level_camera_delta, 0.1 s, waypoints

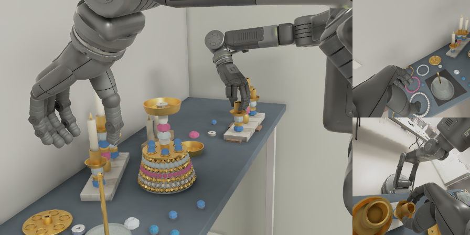R 184 404 1305, -1 100 0, 44 0 -90, 36, tips 15 21 124, 24 72 126, 6 73 126, -10 40 66, -21 39 59. L -120 182 500, 8 98 18, 91 0 -41, 47, tips 15 -16 124, 21 -78 126, 4 -78 125, -12 -78 122, -27 -80 109. Base. Camera 518, -2 32 95, 100 5 0

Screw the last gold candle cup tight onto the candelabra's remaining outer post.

R501501501501496499501t500500500i500500500m500501500r500500500l500500499 L501500500500500500501t500500500i500500500m500500500r500500500l500500500 B500500500
